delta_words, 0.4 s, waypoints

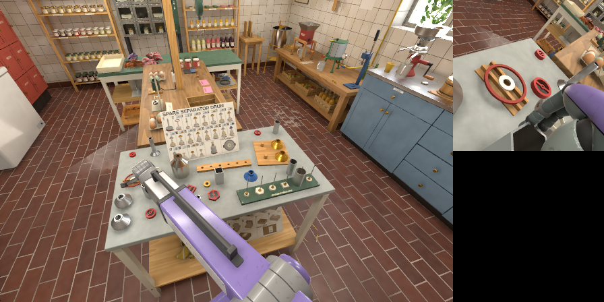R -376 755 598, 0 100 0, -49 0 87, 42, tips 15 16 122, 24 73 123, 7 73 123, -8 30 75, -17 31 66. Base. Camera 833, 0 67 74, 100 0 0

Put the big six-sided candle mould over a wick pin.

R up 33 close 15t502527493i498484497m500487496r500498494l501500494
